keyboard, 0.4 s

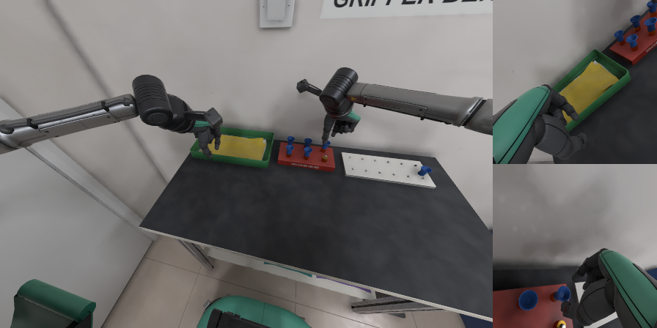R 263 354 445, 1 100 -1, 76 0 65, 21, tips 15 21 124, 15 72 125, 7 43 74, -10 40 66, -22 39 59. L -112 317 358, 0 100 0, -36 0 -93, 12, tips 15 -27 124, 15 -66 126, 6 -43 74, -10 -40 66, -21 -39 60. Base. Head 14 35. Camera 446, -4 73 68, 100 5 0

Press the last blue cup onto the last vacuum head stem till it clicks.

R> d30 r2 s13 e2 x1 thumb -1 -2 0 index -1 1 0 middle 1 0 1 ring 0 -1 0 little 0 1 0
